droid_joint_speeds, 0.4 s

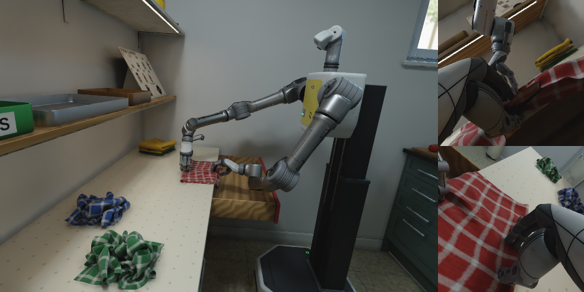R joints 60 27 -61 52 104 -61 -72, 720 -108 818, 1 3 -100, -3 100 3, 41, tips 14 22 134, 25 79 135, 7 80 136, -11 80 132. L joints 29 11 -84 72 -65 -65 115, 558 -117 803, 73 -19 -66, -64 15 -75, 15, tips 15 -31 134, 23 -60 132, 6 -63 133, -11 -66 131. Torso joints 801. Base. Camera 519 1192 1313, 2 -96 -26, -100 -4 7

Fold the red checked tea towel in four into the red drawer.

[0.01, -0.03, 0.01, -0.06, 0.01, -0.02, -0.04, 0.59, 0.000, -0.003, 0.002, 0.000, 0.000, 0.000, 0.000, 0.000, 0.000, 0.000, 0.000, 0.000, -0.01, 0.03, 0.02, 0.08, 0.07, 0.02, -0.09, 1.00, -0.004, 0.027, 0.022, 0.001, -0.009, 0.009, 0.001, -0.003, 0.005, 0.000, 0.011, 0.001, -0.001, -0.001, 0.000, 0.001]
